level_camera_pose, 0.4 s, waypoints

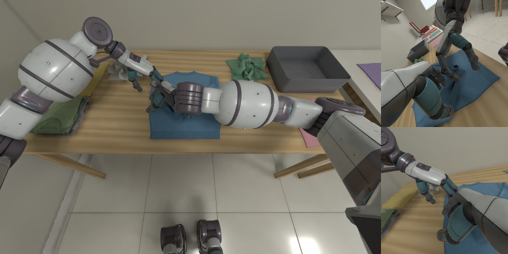R -163 474 391, -71 71 -2, 10 13 99, 46, tips 21 25 153, 29 91 155, 6 91 154. L -194 477 483, 0 100 0, -100 0 -1, 57, tips 22 -19 153, 30 -97 154, 5 -96 155. Base. Head -6 60. Camera 1382, 0 86 50, 100 0 0
R459619348429571498510513599046t500500500i500500500m500500500 L451619371500600500400500499057t500500500i500500500m500500500 B500500500 E500500

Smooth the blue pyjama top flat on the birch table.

R450621334459591490499510599046t500499500m500500501
